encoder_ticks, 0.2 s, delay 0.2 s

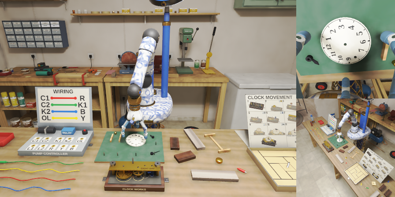R joints -25 23 -35 131 26 32 96, 398 -33 67, 1 0 -100, -57 -82 0, 128, tips 0 -72 147, 62 36 146, -62 36 146. Torso joints 579. Base. Camera 1315 72 651, -93 -3 -38, -3 100 0
1758,2315,1652,3539,2338,2406,3136,128,0,-72,147,62,36,146,-62,36,146,579,0,0,2048

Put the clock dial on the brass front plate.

1772,2330,1666,3540,2362,2392,3130,128,0,-71,147,62,36,146,-62,36,146,579,0,0,2048
